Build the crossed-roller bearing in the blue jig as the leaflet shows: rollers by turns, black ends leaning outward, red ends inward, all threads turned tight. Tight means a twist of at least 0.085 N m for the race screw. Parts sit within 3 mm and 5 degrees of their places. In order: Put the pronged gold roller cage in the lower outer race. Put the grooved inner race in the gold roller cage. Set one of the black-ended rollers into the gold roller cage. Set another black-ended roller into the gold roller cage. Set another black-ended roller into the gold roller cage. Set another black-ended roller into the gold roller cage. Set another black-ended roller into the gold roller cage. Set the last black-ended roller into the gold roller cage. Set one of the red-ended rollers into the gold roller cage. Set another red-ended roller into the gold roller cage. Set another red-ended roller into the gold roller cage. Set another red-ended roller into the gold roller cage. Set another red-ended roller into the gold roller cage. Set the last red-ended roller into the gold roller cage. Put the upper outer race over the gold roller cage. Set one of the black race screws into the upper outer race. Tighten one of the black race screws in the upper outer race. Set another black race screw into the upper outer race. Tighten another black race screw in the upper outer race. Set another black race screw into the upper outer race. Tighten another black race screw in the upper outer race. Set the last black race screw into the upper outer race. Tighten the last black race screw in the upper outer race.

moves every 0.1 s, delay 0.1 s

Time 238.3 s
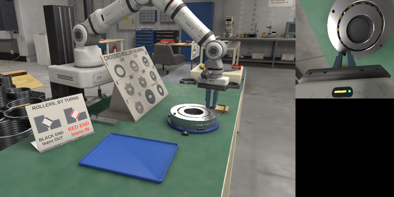C519 R564589471500600500410500544015e499475509

R500500500500444499500
R500499501500444499500
R499499500500445500500
R500499500500445500500
R500500500500445500500
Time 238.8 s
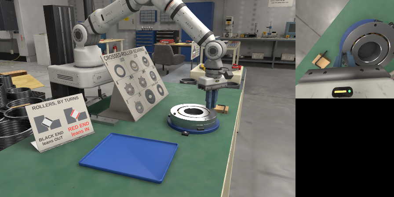C519 R564589471500600500415500447015e498474509

R500500500500445500500
R499500500500445500500
R500500500500445500500
R500500500500444500500
R500499501500444500500
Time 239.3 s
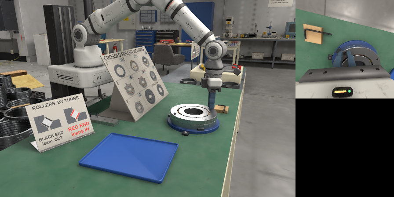C519 R564589471500600500499500400015e499475509

R500499501500445500500
R500499500500445500500
R500500500500445500500
R499500500500445500500
R499500500500445500500
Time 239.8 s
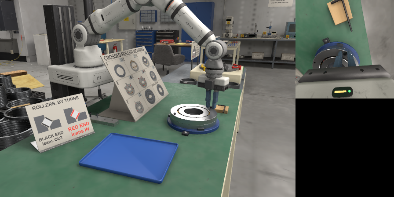C519 R564589471500600500584500446015e499475509

R500499500500444499500
R500499500500448499500
R500499500500467500500
hold
hold
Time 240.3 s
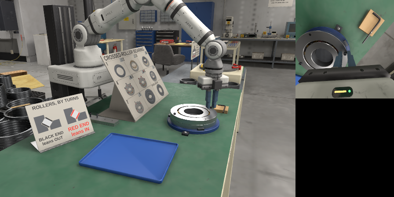C519 R564588471500600500598500522015e498474509

R500500500500500500485
hold
hold
hold
R499500500
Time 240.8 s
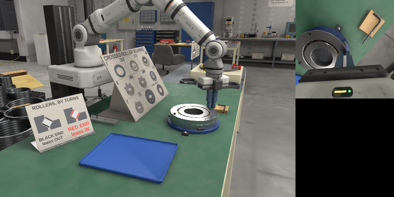C519 R564588471500600500597500523009e499475509

hold
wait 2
R499500500500522500500
R499500500500545500500
R499500500500555500500
R499500500500555500500
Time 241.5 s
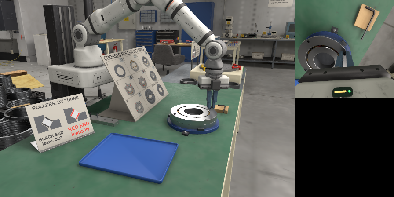C519 R564588471500600500600500492009e499474509

R499500500500555501500
R499500500500556501500
R499500500500556500500
R499500500500555500500
R499500500500555500500
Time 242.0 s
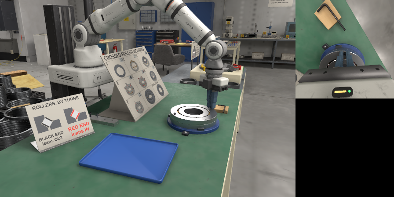C519 R565589471500600500546500411009e499474509

R499500500500556501500
R499500500500556501500
R499500501500555500500
R499500501500555500500
R499500501500555500500
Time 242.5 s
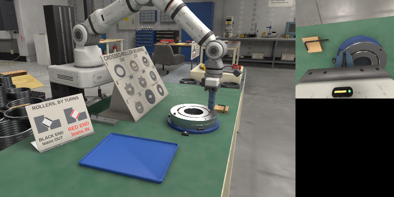C519 R565589471500600500450500414009e499475509

R499500501501555500500
R499500501501555500500
R499500501500556500500
R499500501500556501500
R499500501500555501500
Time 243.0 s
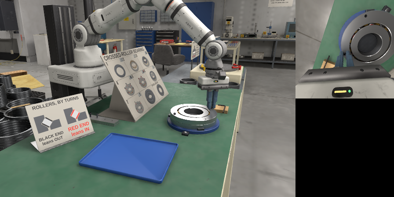C519 R564589471500600500400500496009e499474509

R499500501500555500500
R499500501500555500500
R499500501500555500500
R499500501500555500500
R499500501500555500500
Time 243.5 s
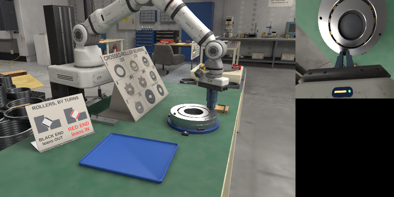C519 R564589471500600500443500582009e499475509

R499500501500556500500
R499500501500552500510
R499500500500533500507
hold
R501499500500502500500
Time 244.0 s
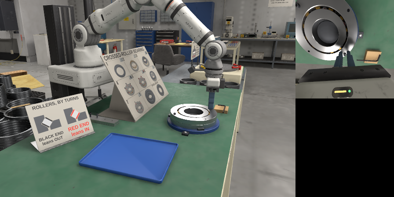C519 R564589471500600500528500596017e498474509

R501499500500497500500
R500500501500478500500
R499500500500457500500
R500499500500446500500
R500499500500445500500
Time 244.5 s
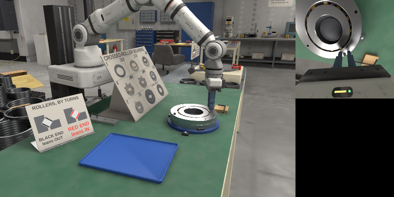C519 R564589471500600500499500600016e499474509

R500500500501445500500
R500500500501445500500
R500500500500444500500
R500499500500444500500
R500499501500445500500
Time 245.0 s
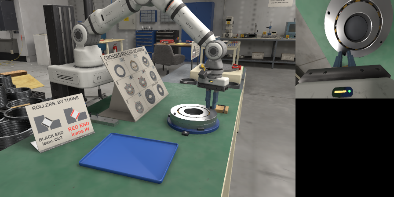C519 R564589471500600500415500552016e499475509

R500500500500445500500
R500500500500445500500
R500500500500445500500
R499500500501445500500
R499500500501444500500
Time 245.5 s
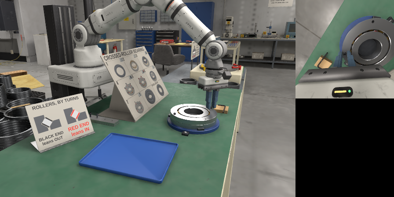C519 R564589471500600500410500456016e499475509

R500500500500445499500
R500499500500445499500
R500499500500445500500
R500500500500444500500
R500500500500444500500
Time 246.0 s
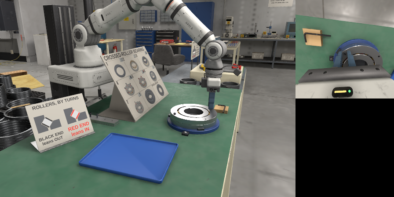C519 R564589471500600500489500401016e499475509

R500500500500445500500
R499499500500445500500
R499500501500445500500
R500500500500445499500
R500500500500445499500
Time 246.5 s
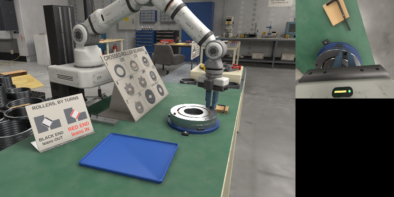C519 R564589471500600500578500438016e499475509

R500499500500445500500
R500499500500448500500
R500500500500467500500
R499500500500487500500
hold
